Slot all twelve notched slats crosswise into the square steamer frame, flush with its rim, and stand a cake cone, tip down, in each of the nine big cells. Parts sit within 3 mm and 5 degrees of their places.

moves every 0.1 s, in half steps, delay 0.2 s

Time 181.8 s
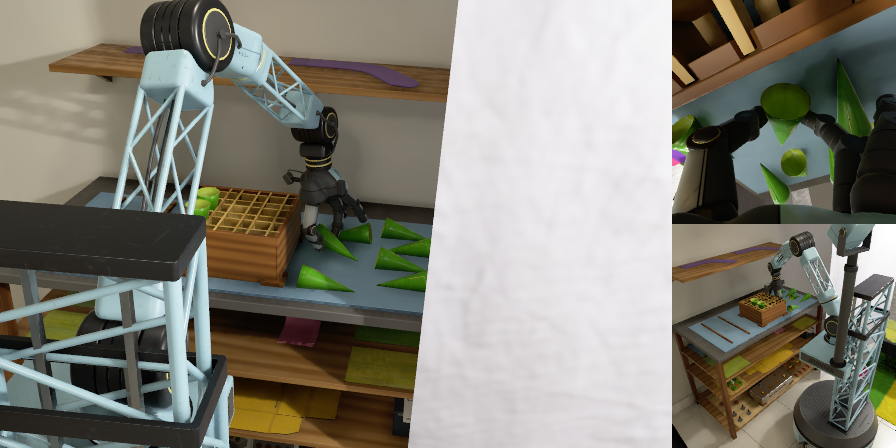C525 R500682611513599501561492579037t500469676i530614665m500529678r470614665e442553525

R508494481507572507500
R508494481507572505500
R506496483505574506500
R502498484503574508500e481504508
R502500484503574508500e481506508
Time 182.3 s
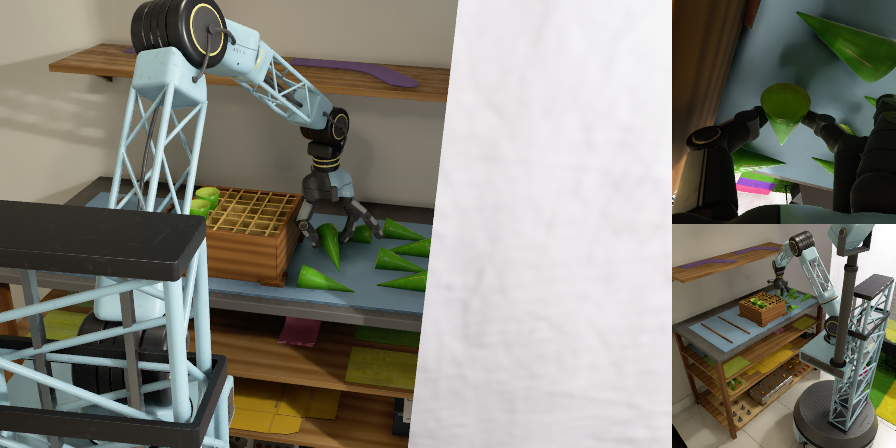C525 R502680606507600501598493521037t500469676i530614666m500529678r470614665e439552524

R502500484503574508500e483504508
R502502484501574508500
R500504484499572508500
R502508484499572508500
R502506484499574510500
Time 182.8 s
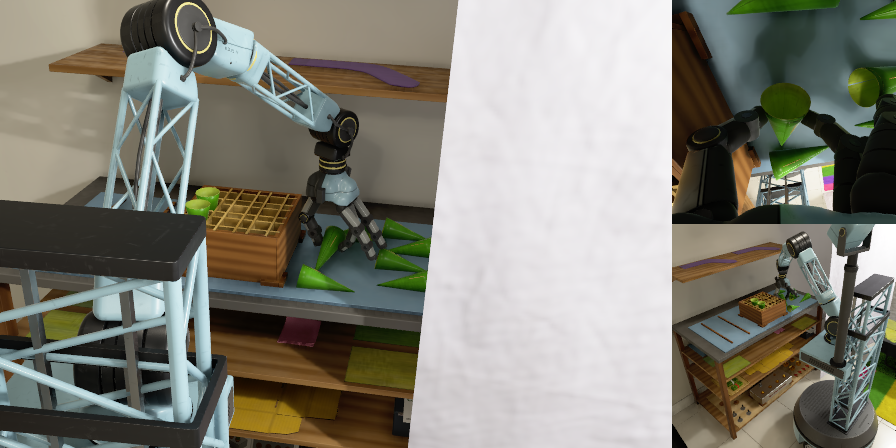C525 R502680602501600501588500453037t500469676i530614666m500529678r470614665e434553526

R503508486497574512500
R505510485495572511500
R505512485495572511500
R505512485493570513500
R505514485491566515500
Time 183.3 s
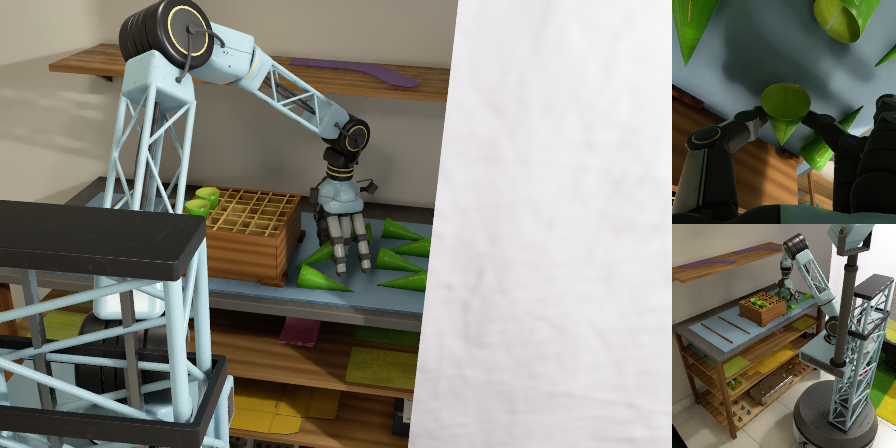C525 R503682597493600501538504408037t500469676i530614666m500529678r470614665e432556530

R505518489493552513500
R503522492497530508500
R502518496498512504500
hold
R500500500500500500500
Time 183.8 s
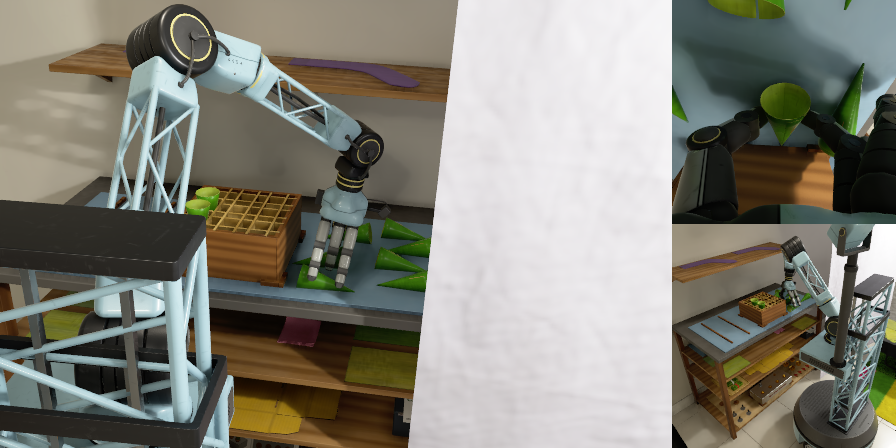C525 R504687594483599502487500401037t500469676i530614666m500529678r470614665e434560535

R500500500
hold
Rt500501500m500497500
R500500500500502500500t500499500m500499500
Rm500501500
